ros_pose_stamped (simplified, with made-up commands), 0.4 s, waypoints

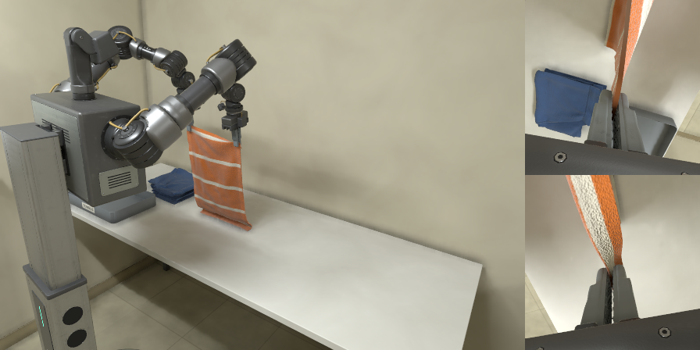R 583 -108 423, 15 2 -99, 98 14 15, 4. L 546 146 441, 15 2 -99, -98 -14 -15, 4. Base. Camera -431 -1150 850, 70 62 -36, 67 -74 4
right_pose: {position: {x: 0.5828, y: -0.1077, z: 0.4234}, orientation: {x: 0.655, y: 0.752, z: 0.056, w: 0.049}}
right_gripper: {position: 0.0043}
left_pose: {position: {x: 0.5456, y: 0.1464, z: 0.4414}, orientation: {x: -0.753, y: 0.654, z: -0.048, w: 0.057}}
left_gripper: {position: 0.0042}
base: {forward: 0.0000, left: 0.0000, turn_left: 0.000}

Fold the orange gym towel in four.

right_pose: {position: {x: 0.5453, y: -0.1140, z: 0.3947}, orientation: {x: 0.652, y: 0.756, z: 0.045, w: 0.039}}
right_gripper: {position: 0.0000}
left_pose: {position: {x: 0.5085, y: 0.1403, z: 0.4130}, orientation: {x: -0.754, y: 0.654, z: -0.039, w: 0.044}}
left_gripper: {position: 0.0063}
base: {forward: -0.0002, left: 0.0000, turn_left: 0.000}
